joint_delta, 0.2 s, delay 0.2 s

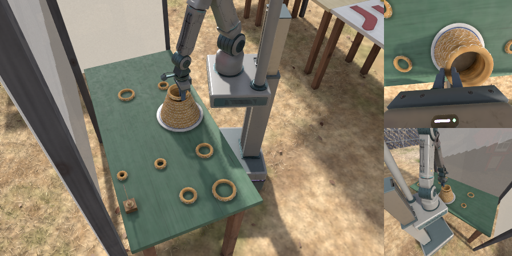R joints -43 19 -6 141 1 21 16, 311 188 184, 1 -2 -100, 34 -94 2, 16. Torso joints 583. Base. Camera 293 1309 1207, -2 -66 -75, -100 3 0

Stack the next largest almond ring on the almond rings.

R506533506501505467495498 B500500500
